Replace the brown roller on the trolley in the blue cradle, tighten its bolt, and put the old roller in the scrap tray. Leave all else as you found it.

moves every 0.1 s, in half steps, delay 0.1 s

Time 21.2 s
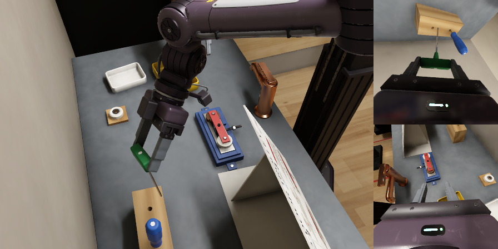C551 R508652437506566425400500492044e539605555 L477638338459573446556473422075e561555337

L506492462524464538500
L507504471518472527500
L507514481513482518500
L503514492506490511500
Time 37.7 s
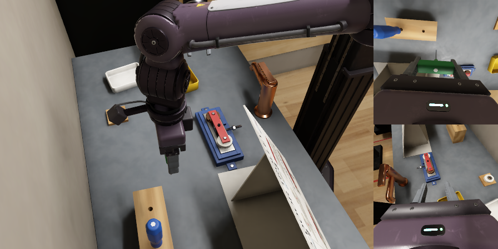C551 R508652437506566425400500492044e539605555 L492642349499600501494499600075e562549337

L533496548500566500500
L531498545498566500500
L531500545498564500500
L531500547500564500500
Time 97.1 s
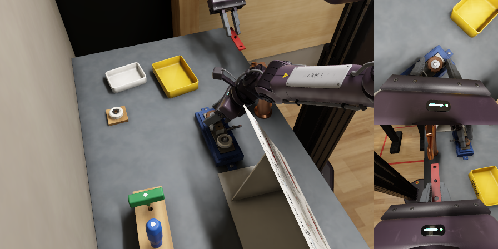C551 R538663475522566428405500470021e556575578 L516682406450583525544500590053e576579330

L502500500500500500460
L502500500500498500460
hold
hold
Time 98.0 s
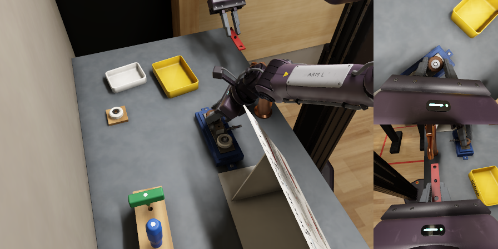C551 R538663475522566428405500470021e556575578 L516680406450583524543500590040e577578330

L496464510
L488460522
L475464545498500498500
L464472563
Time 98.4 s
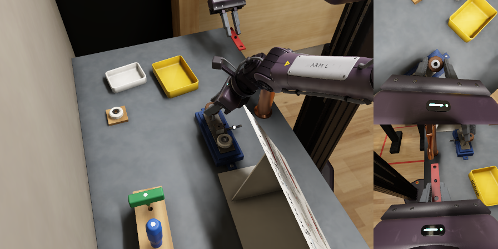C551 R538662474522566428405500470021e556575578 L515673408450583524543500590040e577576330

L455480580497500495500e407510554
L452486590e400510570
L449494593499500496500
L449500593499500496500
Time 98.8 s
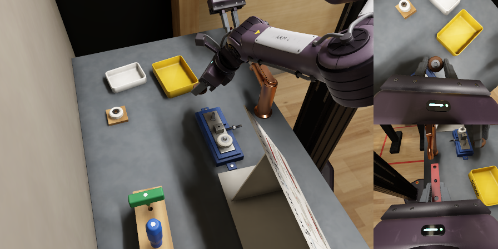C551 R538663475522566428404500470021e556575578 L503669427453585523544500590040e553578345

L451506592497500495500
L452510588497500495500
R504498499 L458514576499500496500
L468518560501500496500
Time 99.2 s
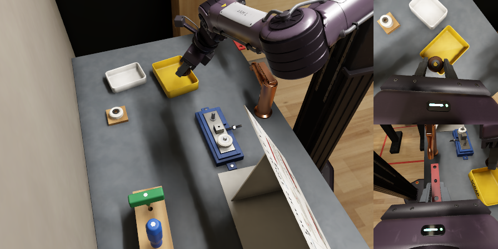C551 R538663475522566428405500470021e556575578 L492671447456588521543500590040e540584365

L480516535
L491510517500500500500
L499504506
L502500500
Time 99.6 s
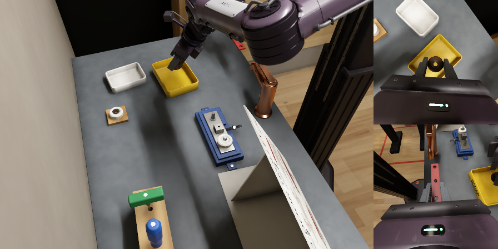C551 R538663475522566428405500470021e556575578 L488674455458588520543500590040e538586372

hold
hold
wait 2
L503498496
hold
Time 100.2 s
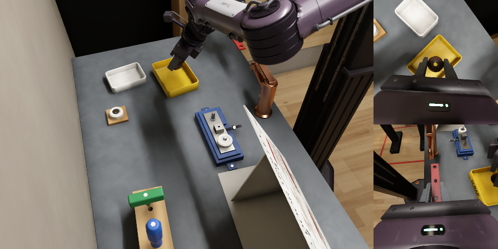C551 R538663475522566428405500470021e556575578 L488674455458588520543500590040e538586371

hold
hold
L502506498
L502518498
L503536496
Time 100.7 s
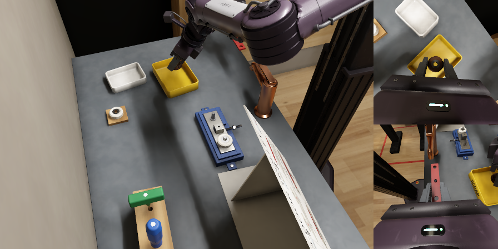C551 R538662475522566428405500470021e556575578 L488676454458588520543500590040e538587372

L501548496
L502548498
L502538500
L504526499
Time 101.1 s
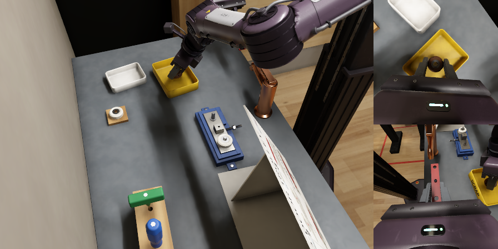C551 R538663475522566428404500470021e556575578 L488684454458588520543500590040e539590374

L502512498
hold
hold
hold
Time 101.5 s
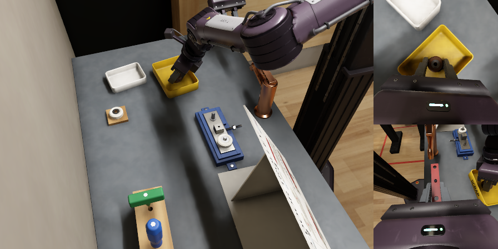C551 R538663475522566428405500470021e556575578 L488688454458588520543500590040e539592375

L502498498500500500518
hold
L502498498
hold
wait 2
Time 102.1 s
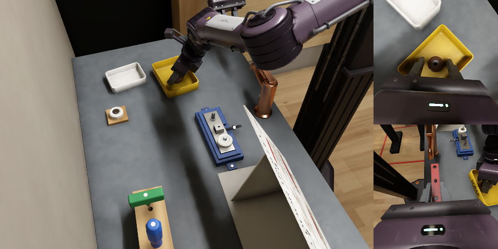C551 R538662475522566428405500470021e556575578 L488688454458588520543500590058e539592375

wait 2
L502488498
L503474496
L495458491500498500500
L485448481500496502504
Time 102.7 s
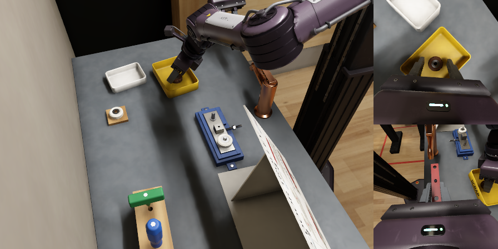C551 R538663475522566428405500470021e556575578 L488685454458588520543500590058e539591374

L467448467500494502500
L449456450501490504506e497470479
L435468435501488504500
L426478426501486504500
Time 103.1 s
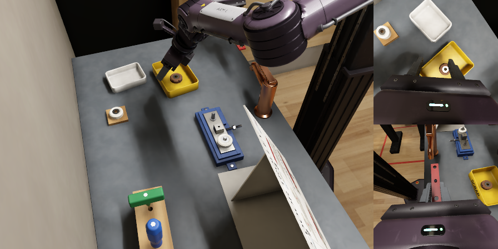C551 R538663475522566428404500470021e556575578 L477674444454587518537501593064e539584368

L421488423501486506500
L421494423503486507500
L421500423503486507500
L423506423501486506503
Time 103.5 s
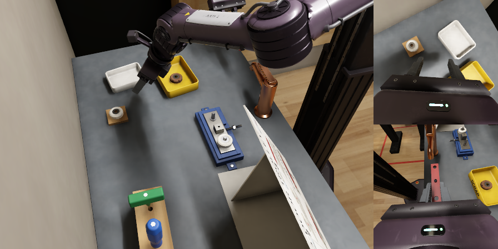C551 R538662475522566428404500470021e556574578 L458673427449585514526500596064e540582365

L435512433501488506500
L449514448501490504500
L469514467501494504500
L485510481
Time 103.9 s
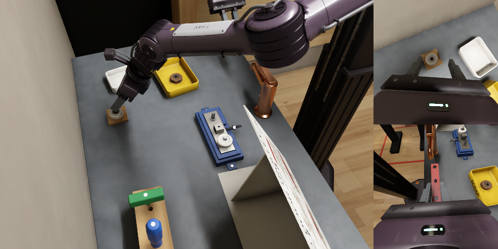C551 R538663475522566428404500470021e556574578 L447676416446583511519500598067e539584367

hold
hold
L502498498500498500500
hold
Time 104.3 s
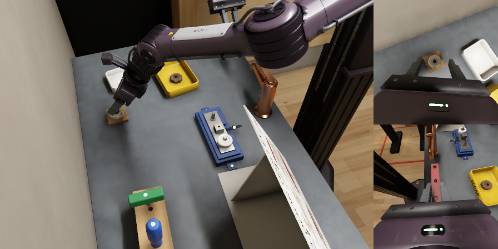C551 R538662475522566428405500470021e556574578 L445677415445583510519500598067e539585368

hold
hold
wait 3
L500504500
L496514499500500500495
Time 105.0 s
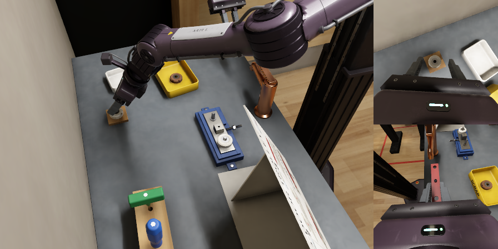C551 R538662475522566428405500470021e556574578 L445677415445583510518500598067e539585368

L494524501
L492532499500500500487
L494532499
L498528498
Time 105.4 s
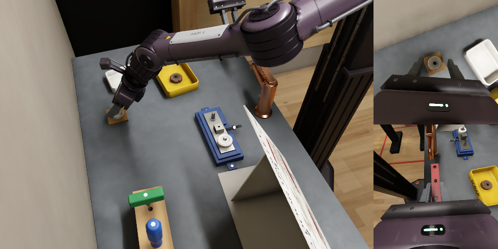C551 R538663475522566428404500470021e556574578 L443683415445583510518500598054e538589374

L500518498
L504510499
L504502499
hold
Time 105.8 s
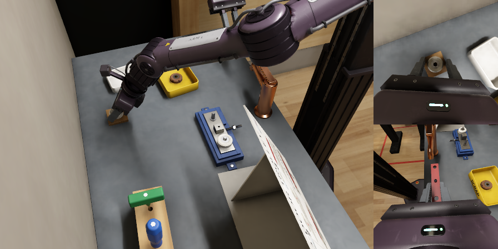C551 R538662475522566428405500470021e556574578 L443687415445583510519500598054e538591376

L502498498500500500460
L502498498500500500460
L502498498500500502460
L504498499500500502460
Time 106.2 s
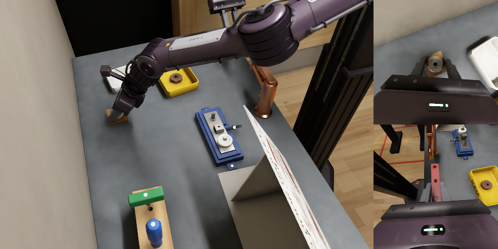C551 R538663475522566428405500470021e556574578 L442687415445583510519500598041e538591376

L504498499500500500490
L502498498500500500490
L502498498500500500490
hold
hold
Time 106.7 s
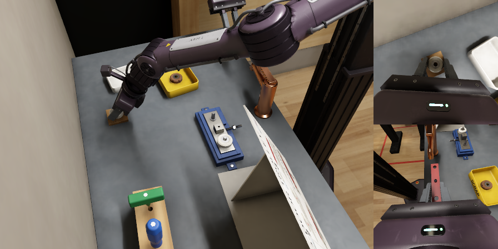C551 R538662475522566428405500470021e556574578 L442687415445583510519500598041e538591376

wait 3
L504494499
L504488499
L506472499
L512460498500502500500
L531452495500504500500
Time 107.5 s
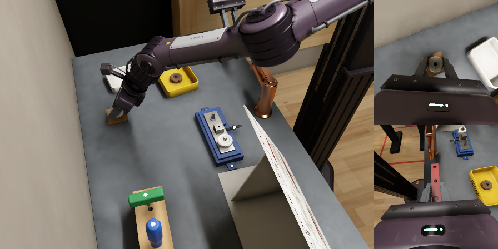C551 R538663475522566428405500470021e556574578 L443685415445583510518500598041e538589374

L554448492500506500500
L578452490502508500500
L595458488502510498500
L603464486500510498500e546468426
